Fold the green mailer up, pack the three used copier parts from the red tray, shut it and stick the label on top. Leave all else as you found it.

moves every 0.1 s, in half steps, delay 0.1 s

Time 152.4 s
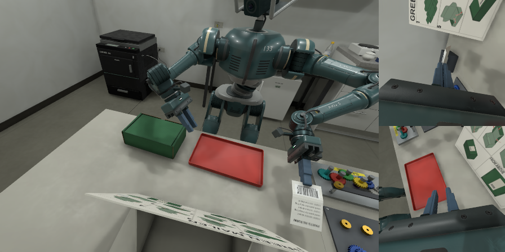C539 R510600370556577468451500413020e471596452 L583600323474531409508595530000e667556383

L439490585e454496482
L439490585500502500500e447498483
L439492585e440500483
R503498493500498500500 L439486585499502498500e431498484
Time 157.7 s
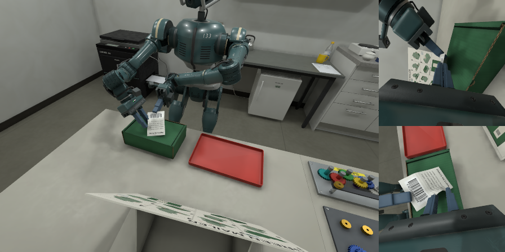C539 R464620395554582480465500406020e425595478 L469613410468531411511595529000e548570426

R507520500 L504534509
R509520499 L502534511
R509522496 L500522507
R509520496
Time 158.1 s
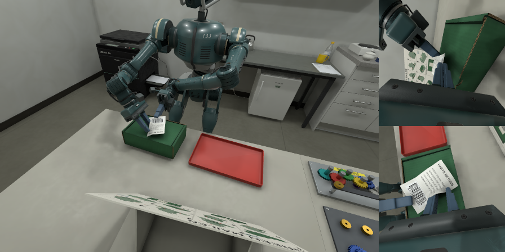C539 R466625395554582480465500406020e426597478 L470620411468531410511595529000e548574427

hold
R506514498
hold
hold
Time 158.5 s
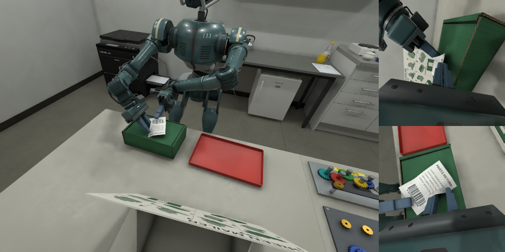C539 R466625395554582479465499406020e426597478 L470620412468531410511595529000e548574427

L499502498500500500500
hold
hold
hold
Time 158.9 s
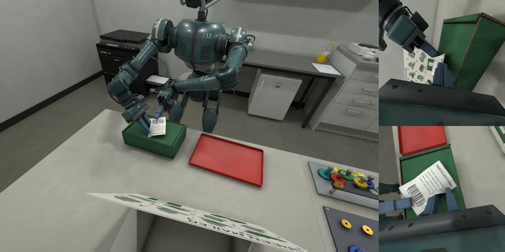C539 R466625395553582479465499406020e426597478 L470621411469530410511595528000e547575427

L499502498500500500500
hold
hold
hold
hold
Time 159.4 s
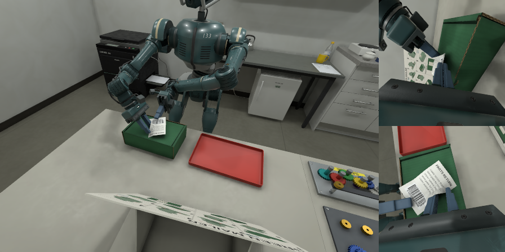C539 R466625395553582479465499406020e426597478 L470621411469530410511595528000e547575427

R506512498 L499500498500502500513
R506510498
hold
L501500502
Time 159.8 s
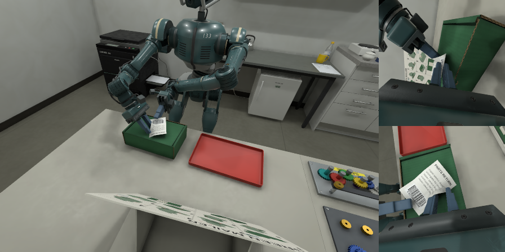C539 R466625395554582479465499406020e426597478 L470621411469530410511595528013e547575427

L508498519503502501500
L513494537503504501500
R501510502 L516494542
L521490539
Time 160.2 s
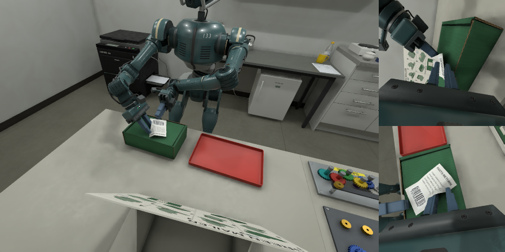C539 R466625395554582479465499406020e426597478 L473620418467531411511595529013e548575427

L546474525
R502506503 L569456506e549468479
R503486512 L583446495e565452475
R509466528 L581446491
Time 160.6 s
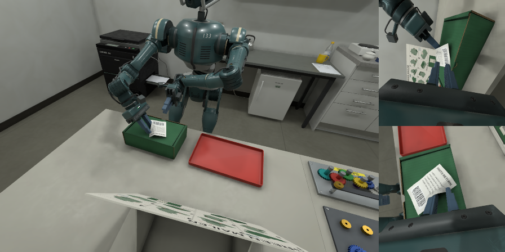C539 R467625395554582480465500406020e426598478 L483613421466531411511595529013e557569424

R516462549 L553464493
R521480563 L519486497500498500500
R515508548
R507526522
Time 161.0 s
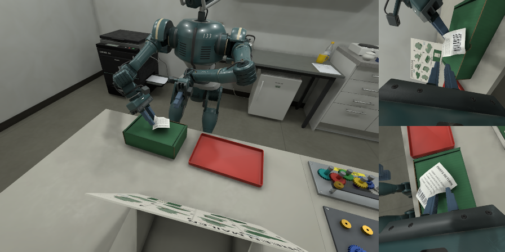C539 R471620406553582480465500406020e422601484 L492607420467531411511595529013e563566422

R504536507
R501536504
R498522501
hold
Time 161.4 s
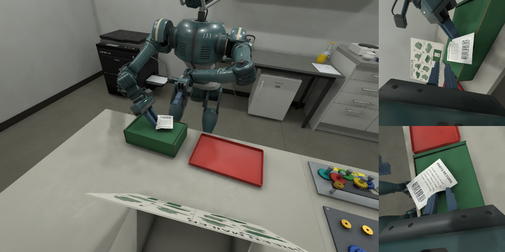C539 R471626407554582480465500406020e422604486 L492607420467531411510595529013e563566422

hold
hold
R498480501501500502540 L500502500500500500540
R495450503 L502502499500500500540
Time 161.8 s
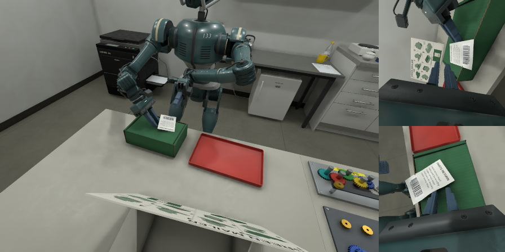C539 R471625407553582480465500406021e422603486 L492607420467531411510595529015e563566422

R476430514 L500500500500500500540
R452436530 L500498500500500500535
R428446544
R416456551
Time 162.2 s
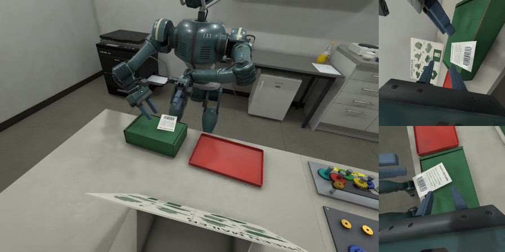C539 R462611413553582480465500406057e415599489 L492607420467531411510595529052e563566422

R411462558
R411464558
R410464556
R416464551
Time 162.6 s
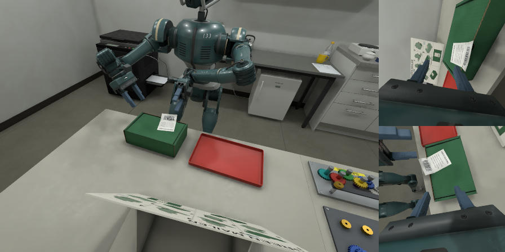C539 R446604423553582480465499406060e404595501 L492607420467531411510595529060e563566422

R447478533
R482492512
hold
hold
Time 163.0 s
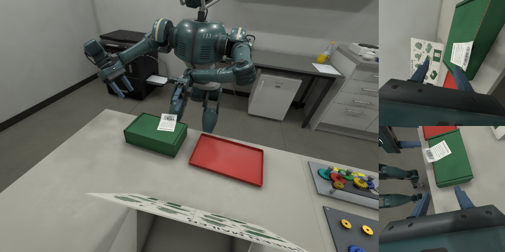C539 R437600429554582480465500406060e401593505 L492607420467531411510595529060e563566422

hold
hold
R529520483500500500460 L489510519500488500470
R557538466 L479518541500476500500e390484526
R573548458502498499500e518512480 L473524549500470500500e338416549
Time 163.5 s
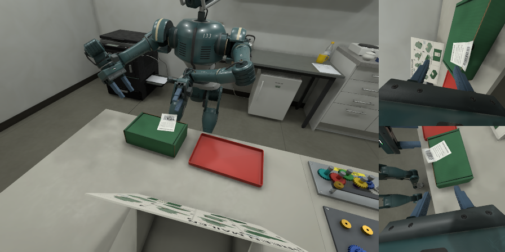C539 R441603427553582480465500406050e404595502 L491609422472531409509595530050e553566424

R571546459e535522462 L477522544496470501500e341404568
R573546458 L486534529497476499500e395464559
R573546458 L495546511500486500500e451514531
R554544469498500501500 L499546491
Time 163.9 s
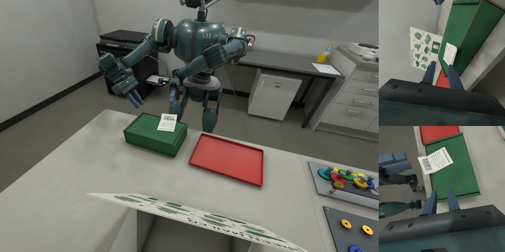C539 R457614417554582481466501406020e412600493 L486617430490530405503595530030e529556435

R531544482 L497536481
R513540491 L497520473
R505534497 L497510471
R503532501 L497504471
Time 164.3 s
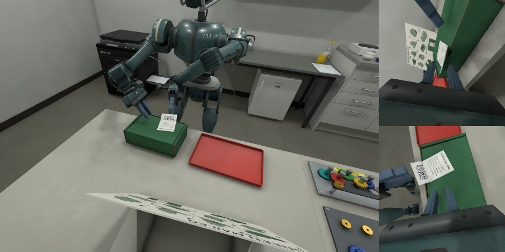C539 R462622414554582481466500406020e415603493 L486622425490531405503595531030e530559434

R501530502 L495502472
R500520500 L498502479
hold
hold
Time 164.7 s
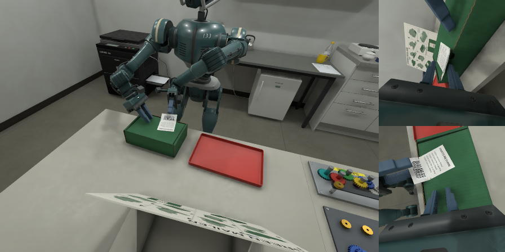C539 R462626414554582480466499406020e415604494 L485622421490531405503595530030e532558433

hold
R500510500 L500500500500500500470
R500512500
hold
L499500498
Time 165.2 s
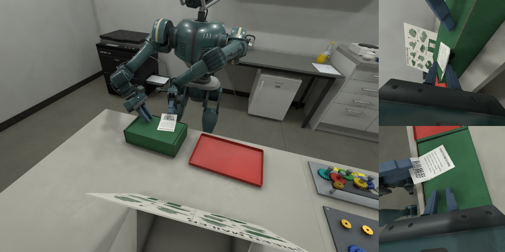C539 R462626414554582480466499406020e415604494 L485622421490531405503595530013e532558433

L498492494
L498480487
L499476484
L498476482
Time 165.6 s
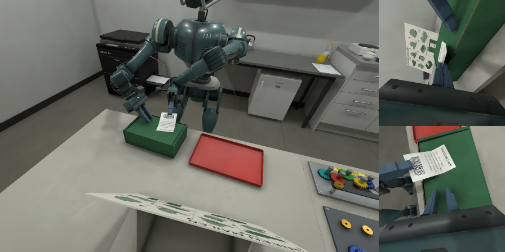C539 R462626414554582479466499406020e415604494 L485620420490531405503595530000e534555433

L499478484
L498478487
L498482494500500500500
L499494498
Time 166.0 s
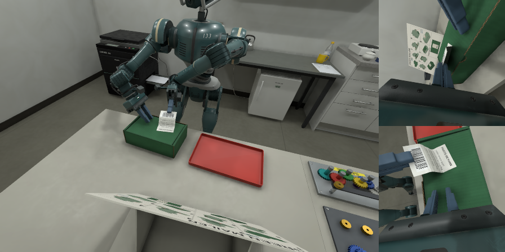C539 R462626414554582479466499406020e415604494 L485615417490531405503595530000e536552432

hold
hold
L500484493
L498466487e509470499
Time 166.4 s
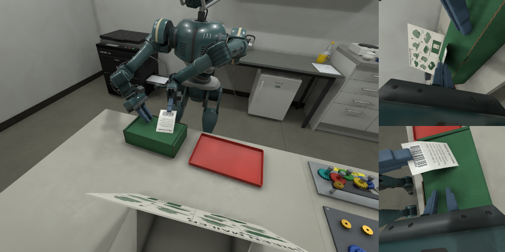C539 R462626414554582479466499406020e415604494 L485614417490531405503595531000e536551431

L494456484e513462498
R498508501 L488460486500504500500e514462500
R492488498 L475474488500514500500
R481468493 L456486489500524500500
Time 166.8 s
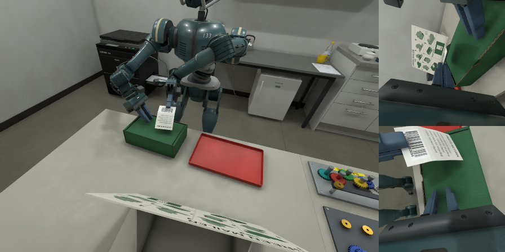C539 R462626414554582480466499406020e415604494 L483606414488531406504595530000e539544431

R463454481 L445496494502530499500
R447460471 L447502497500530500500
R435470461 L467502498500518500500
R434476460
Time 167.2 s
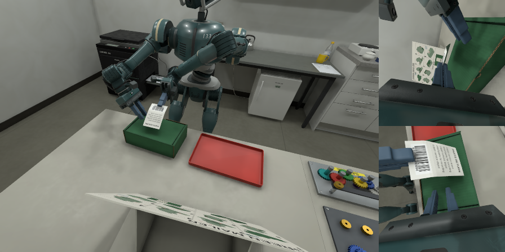C539 R453618410554582481466500406020e414598489 L473605413469531410510595529000e539542432

R459486475 L498500501500502500500
R484494491
hold
hold
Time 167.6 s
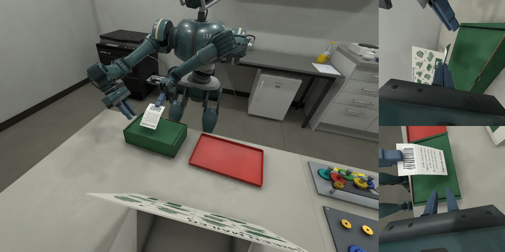C539 R446615405554582481466500406020e414594487 L472605413468531410511595529000e539542432

hold
hold
L498520494
L496538491
L497544495
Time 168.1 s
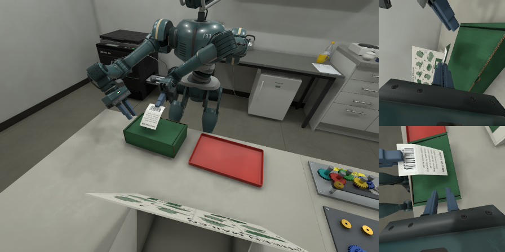C539 R446615405554582480466500406020e414595487 L472609412468531410511595529000e539545431

L498540501
L503536508e502542492
L504534509e506540491
L506532508501500502500
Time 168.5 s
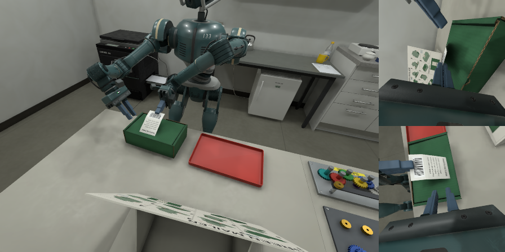C539 R446615405554582480466500406020e414594487 L472616413468531410511595529000e538553430

L502530511
R500498500 L502516506
hold
hold
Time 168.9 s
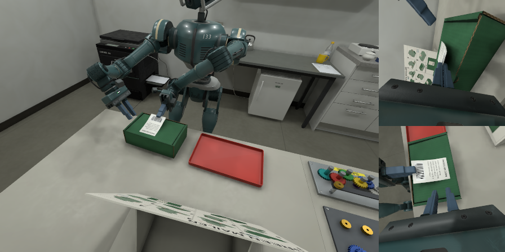C539 R446615405554582480466500406020e414595487 L472621414468531410510595529000e537556430

R538504484
R574506470500502500500
R594506463500504500500
R584508467500504500500 L500500500
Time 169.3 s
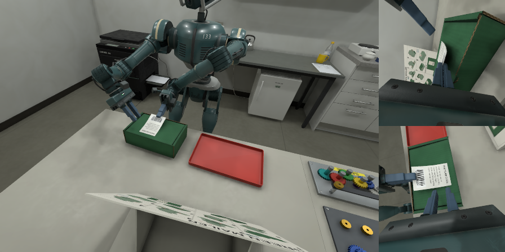C539 R455616401554582480465500406020e420596481 L472621414468531410510595529000e537556430

R559518477500504500500
R533528485
R513534494
R503532498
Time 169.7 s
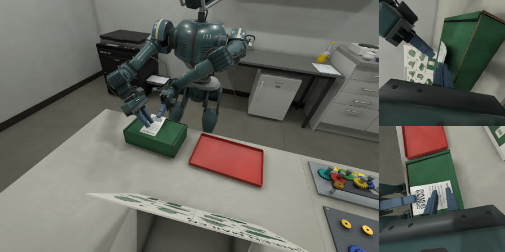C539 R467621396553582479463500407020e425598479 L472621414468531410510595529000e537556430

R498532501
R500528500
R500518500
R500516500
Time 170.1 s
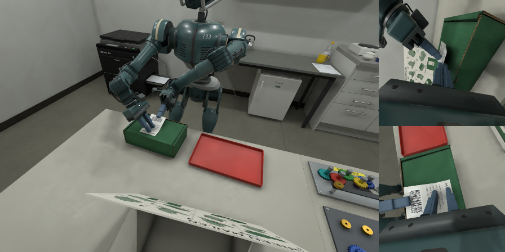C539 R467625396554582479463500407020e425599479 L472621414468531411510595529000e537556430

hold
hold
L500500500499500498513
hold
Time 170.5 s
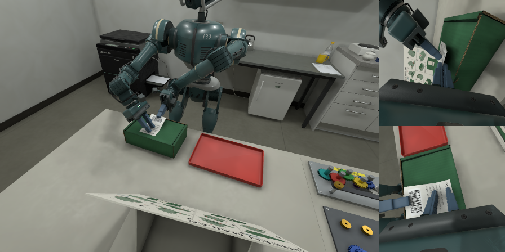C539 R467625396554581479463500407020e425599479 L472621414468531411510595530000e537556430

hold
hold
hold
hold
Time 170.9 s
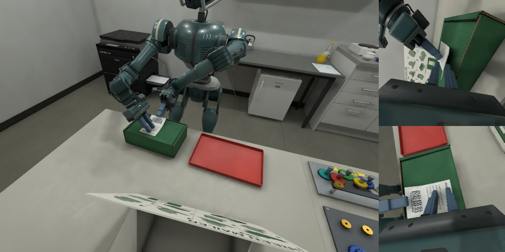C539 R467625396554582478463499407020e425600480 L472621415468531410511595529013e537556431

hold
L505498514
L511496531
L514496539
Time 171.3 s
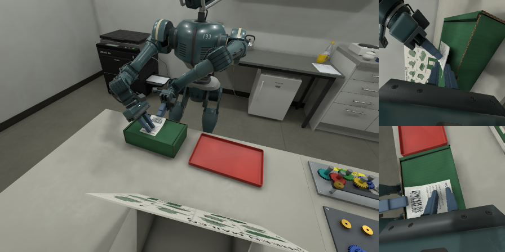C539 R467625396554582478463499407019e425600480 L473620417468531410511595529013e537556431

L517494537
L532480529
L548466521e520470491
L559456513e531462489
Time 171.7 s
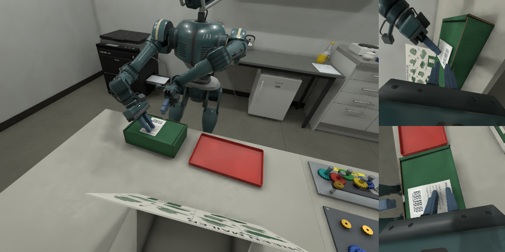C539 R467625396554581478463499407020e425599480 L479617424468531411511595529013e539554430

L558456507e537460487
L537474501
L513490498
hold
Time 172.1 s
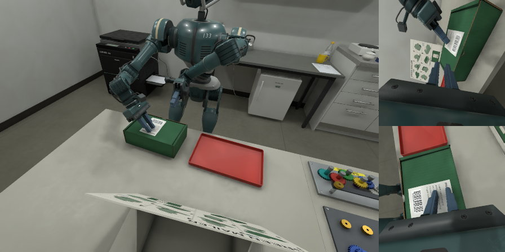C539 R467625396553582478463499407020e425599480 L488610426468531411510595529013e544548428

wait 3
L501502497
L499502496
hold
hold
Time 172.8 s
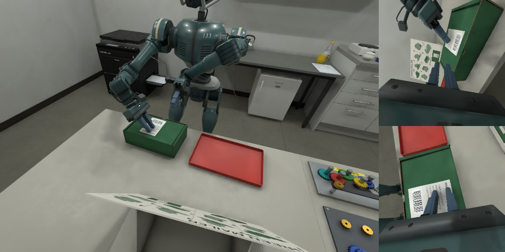C539 R467625396554582478463499407020e425599480 L488610425468531410510595529013e544548428

hold
R501492502
R502474506
R510464525
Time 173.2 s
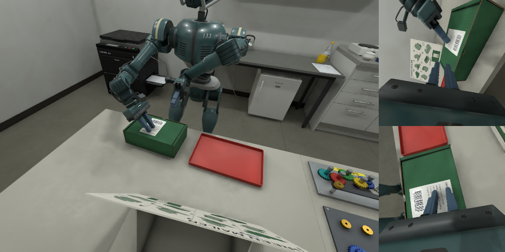C539 R467622397553582479463500407020e425598479 L488610425468531410510595529013e544548428

R516472549
R521490560
R521504556
R515518536
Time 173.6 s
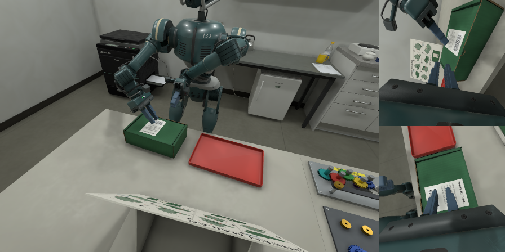C539 R471621409553582479463500407020e421602486 L488610425468531410510595529013e544548428

R506528516
R502532503
R499530498
R499520498
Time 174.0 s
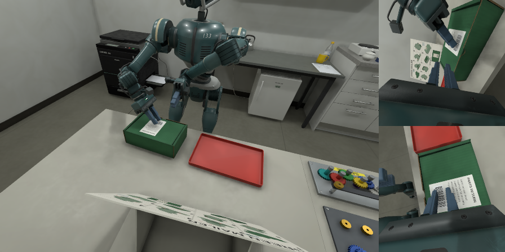C539 R472626410553582479463500407019e421605489 L488610425468531410510595529013e544548428

R500510500
hold
hold
R500486500503500501540 L509496499500500500540
R498462501 L521490498500500500540
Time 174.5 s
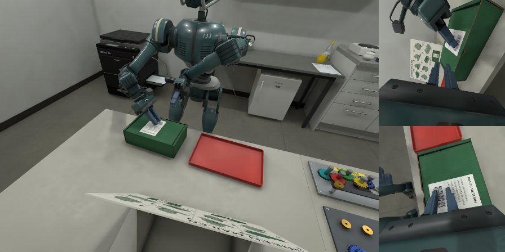C539 R472625410553582479463500407022e421605488 L489610425468531410510595529017e544548428

R491440504 L526488499500500500540
R477438516 L526488499500500500534
R452448530 L525488498
R434460542 L525488498
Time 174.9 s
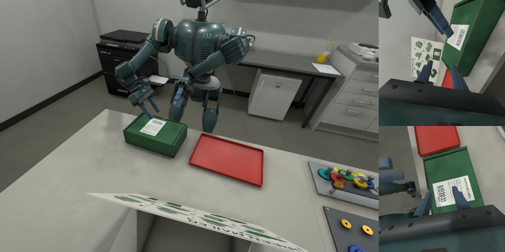C539 R467613413553582479463500407058e417600489 L494607425468531411510595529053e549546427

R425468546 L523488499
R425468546 L523490499
R426468548 L525490498
R424470549 L526488499
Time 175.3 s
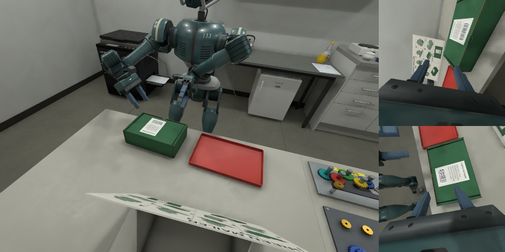C539 R451606423553582479463500407060e407597498 L500605425468531411510595529060e553543426

R424470549 L526488499
R430470542 L523490499e517484500
R456482527 L513494498
L504498499
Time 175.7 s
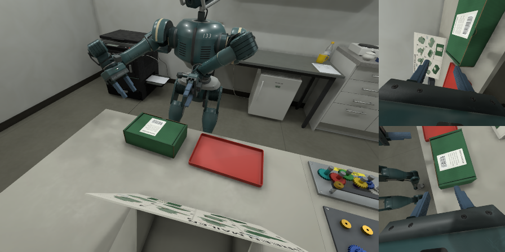C539 R437600432553582479463500407060e401594507 L504602425468531411510595529060e557540425

hold
R502500499
hold
hold
hold
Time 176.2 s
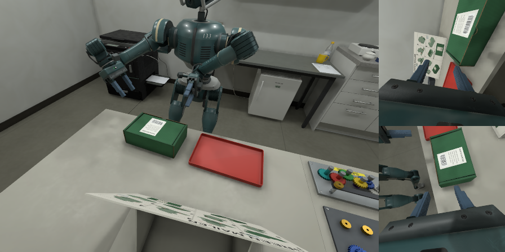C539 R437600432553582479463500407060e401594507 L504602424468531410510595529060e557541425

L501498502
hold
hold
hold
hold
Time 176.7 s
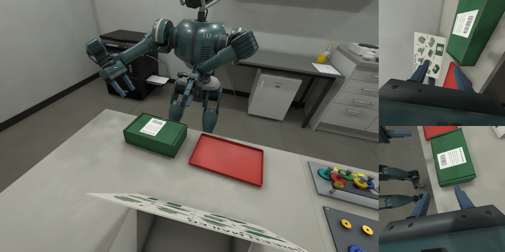C539 R437600432553582479463500407060e401594507 L504602425468531411510595529060e557540425

hold
hold
hold
hold
